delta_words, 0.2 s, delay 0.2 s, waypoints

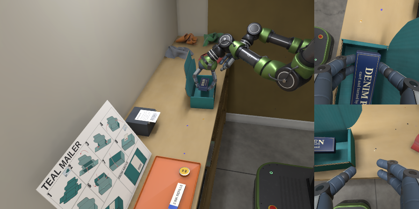R 300 708 1323, -61 77 19, 27 -3 96, 39, tips 0 -29 145, 12 27 146, -12 28 147. L 163 710 1133, -23 93 -30, -96 -18 21, 38, tips 0 27 145, 12 -27 147, -12 -28 147. Base. Camera 1674, -6 58 82, 100 10 0

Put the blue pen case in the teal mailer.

R right 0 tipaway 0 close 1t500499499i500500500m500500499 L down 16 away 4 tipaway 0 close 14t500480494i500518494m500518495 B500500500
